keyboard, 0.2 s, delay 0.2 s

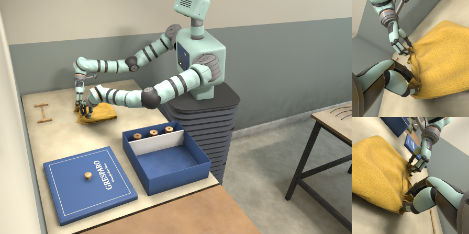R -449 881 1422, -8 99 -9, 9 -8 -99, 15, tips 13 25 104, 18 53 105, 4 53 105. L -385 882 1298, -12 99 -3, 75 7 -66, 15, tips 13 -25 104, 18 -53 105, 4 -53 105. Base. Camera 923, 5 55 83, 100 -8 0

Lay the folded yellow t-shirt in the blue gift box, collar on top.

R> w1 z7 thumb 0 -3 0 index 0 3 0 middle 0 2 0 L> s1 z7 thumb 0 3 0 index 0 -3 0 middle 0 -3 0
